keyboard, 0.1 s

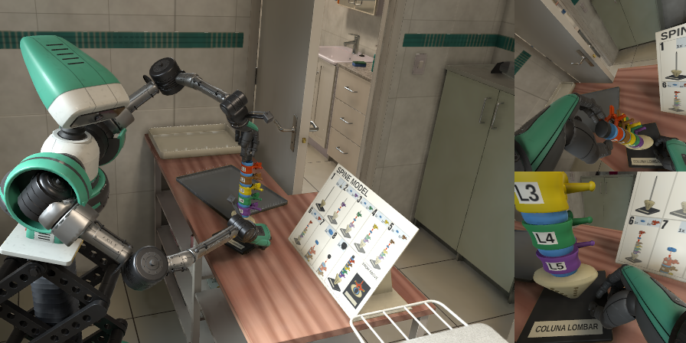R 45 934 1496, -26 81 53, 88 -2 47, 2, tips 21 34 123, 17 59 122, 6 44 73, -10 41 65, -21 39 58. L 17 646 1542, -1 100 1, -37 0 -93, 38, tips 16 -20 124, 23 -73 125, 6 -73 125, -10 -40 66, -21 -39 59. Base. Camera 958, 3 41 91, 100 -7 0

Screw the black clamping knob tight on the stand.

R> z10 L> f1 x6 thumb -1 -4 0 index -1 4 0 middle 0 5 0
